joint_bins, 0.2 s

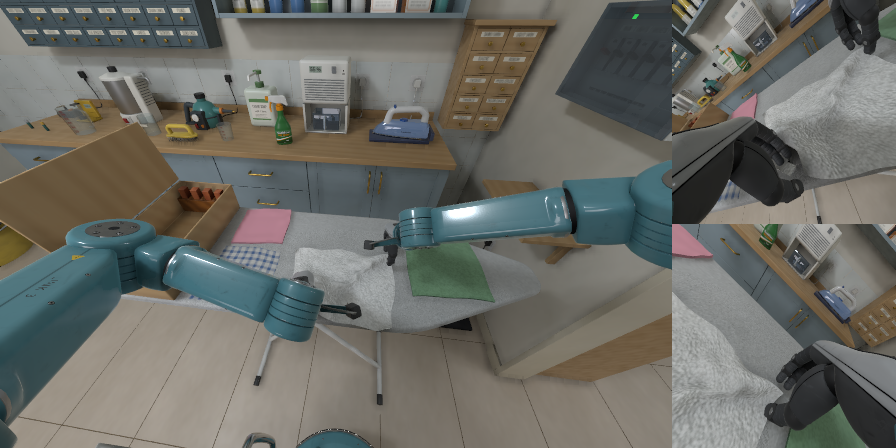R joints 103 23 -122 98 50 -57 96, 544 -97 916, -2 0 -100, 100 -1 -2, 32, tips 15 23 124, 21 70 125, 4 70 125. L joints 76 27 -100 128 33 -105 121, 382 93 904, -1 -3 -100, -94 -34 2, 33, tips 15 -23 124, 21 -71 125, 4 -71 125. Torso joints 333. Base. Head 6 43. Camera 142 8 1394, 73 7 -68, 10 -99 0

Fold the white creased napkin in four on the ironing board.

136 127 128 126 146 129 117 86 128 128 128 128 128 128 128 128 128 128 135 130 131 129 137 125 89 128 128 128 128 128 128 128 128 128 129 128 128 128 128 128
